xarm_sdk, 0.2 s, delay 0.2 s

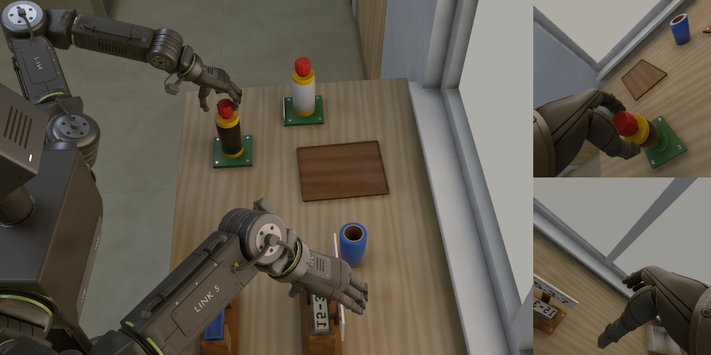R 557 -114 375, 0 0 -100, 100 0 0, 81, tips 13 -10 103, 18 89 104, 3 90 105, -11 90 102, -24 88 86. L 311 475 177, 0 0 -100, -99 -13 0, 55, tips 13 -6 104, 20 -73 105, 5 -73 106, -8 -34 55, -18 -33 50. Base. Camera 552 -570 1239, -9 61 -78, 100 5 -7
right.set_servo_cartesian([556.6, -114.0, 375.0, -179.9, 0.1, 90.0])
right.set_gripper_position(850)
right.move_thumb(12.5, -10.4, 103.3)
right.move_index(17.7, 89.0, 104.3)
right.move_middle(3.3, 89.6, 105.3)
right.move_ring(-10.5, 89.9, 102.2)
right.move_little(-23.7, 87.8, 85.8)
left.set_servo_cartesian([310.8, 475.2, 177.4, -179.9, 0.0, -82.4])
left.set_gripper_position(577)
left.move_thumb(12.9, -5.6, 104.2)
left.move_index(19.7, -72.8, 105.2)
left.move_middle(5.2, -73.0, 105.7)
left.move_ring(-8.3, -33.9, 55.3)
left.move_little(-18.2, -33.1, 50.1)
base.move(0.0, 0.0, 0.0)

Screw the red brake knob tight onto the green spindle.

right.set_servo_cartesian([556.9, -114.9, 374.7, -179.9, 0.2, 90.0])
left.set_servo_cartesian([275.8, 456.1, 179.3, -179.9, 0.0, -82.4])
left.set_gripper_position(456)
left.move_thumb(12.9, -5.7, 104.3)
left.move_index(20.0, -72.8, 105.2)
left.move_middle(5.3, -71.5, 104.9)
left.move_ring(-8.4, -34.0, 54.5)
left.move_little(-18.0, -33.1, 49.9)
base.move(0.1, -0.1, 0.0)
